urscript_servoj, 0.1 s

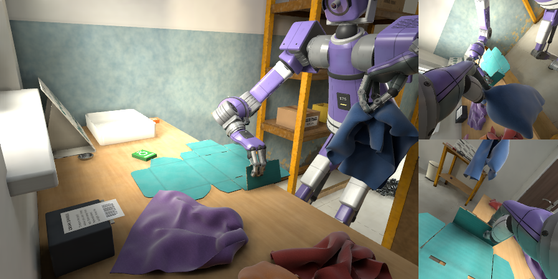R joints 65 24 -43 87 85 -66 -57, 487 21 791, -1 31 -95, 3 95 31, 0, tips 15 41 124, 18 53 125, 5 53 124, -12 53 121. L joints 5 81 43 131 117 -74 -60, 361 258 1019, 31 -1 -95, 2 100 0, 0, tips -2 -47 119, 20 -40 121, 9 -53 128, -13 -49 123. Torso joints 385. Base. Camera 1036 560 1155, -53 -78 -33, -83 55 2
servoj([1.1357, 0.4112, -0.7476, 1.5146, 1.4844, -1.1543, -0.9973]) # right
rq_move(255) # right
set_thumb([0.015, 0.041, 0.124]) # right
set_index([0.018, 0.053, 0.125]) # right
set_middle([0.005, 0.053, 0.124]) # right
set_ring([-0.012, 0.053, 0.121]) # right
servoj([0.0858, 1.4206, 0.7519, 2.2826, 2.0409, -1.2852, -1.0449]) # left
rq_move(255) # left
set_thumb([-0.002, -0.047, 0.119]) # left
set_index([0.020, -0.040, 0.121]) # left
set_middle([0.009, -0.053, 0.128]) # left
set_ring([-0.013, -0.049, 0.123]) # left
set_torso([0.385])
set_base([0.000, 0.000, 0.0000])

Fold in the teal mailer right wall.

servoj([1.1357, 0.4108, -0.7476, 1.5146, 1.4837, -1.1536, -0.9962]) # right
set_thumb([0.019, 0.068, 0.110]) # right
set_index([0.020, 0.035, 0.117]) # right
set_middle([0.005, 0.045, 0.121]) # right
set_ring([-0.012, 0.050, 0.120]) # right
set_thumb([0.017, -0.071, 0.109]) # left
set_index([0.018, -0.030, 0.116]) # left
set_middle([0.005, -0.037, 0.120]) # left
set_ring([-0.013, -0.047, 0.122]) # left
